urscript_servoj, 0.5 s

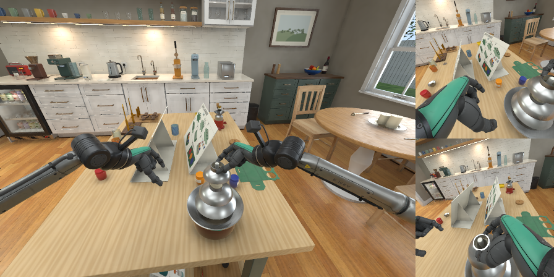R joints 46 61 -44 117 -122 46 -103, 531 -128 281, 13 72 -69, 98 -19 -1, 23, tips 15 20 124, 15 72 125, 6 45 63, -10 43 56, -22 42 51. L joints 63 46 -59 106 58 -59 63, 548 60 260, -2 -50 -86, -100 3 0, 47, tips 15 -5 125, 15 -89 125, 6 -44 74, -10 -40 66, -21 -39 59. Torso joints 297. Base. Camera 124 -16 618, 86 -15 -50, -17 -99 1
servoj([0.8022, 1.0715, -0.7722, 2.0434, -2.1299, 0.7959, -1.7928]) # right
rq_move(194) # right
set_thumb([0.015, 0.020, 0.124]) # right
set_index([0.015, 0.072, 0.125]) # right
set_middle([0.006, 0.045, 0.063]) # right
set_ring([-0.010, 0.043, 0.056]) # right
set_little([-0.022, 0.042, 0.051]) # right
servoj([1.1075, 0.7976, -1.0307, 1.8494, 1.0065, -1.0243, 1.1042]) # left
rq_move(131) # left
set_thumb([0.015, -0.005, 0.125]) # left
set_index([0.015, -0.089, 0.125]) # left
set_middle([0.006, -0.044, 0.074]) # left
set_ring([-0.010, -0.040, 0.066]) # left
set_little([-0.021, -0.039, 0.059]) # left
set_torso([0.297])
set_base([0.000, 0.000, 0.0000])

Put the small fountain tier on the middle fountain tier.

servoj([0.7801, 1.0706, -0.7807, 2.0392, -2.1516, 0.7714, -1.7899]) # right
rq_move(234) # right
set_thumb([0.016, 0.039, 0.120]) # right
set_index([0.017, 0.054, 0.121]) # right
set_ring([-0.010, 0.044, 0.056]) # right
rq_move(129) # left
set_little([-0.022, -0.040, 0.059]) # left
set_base([0.000, 0.000, -0.0004])
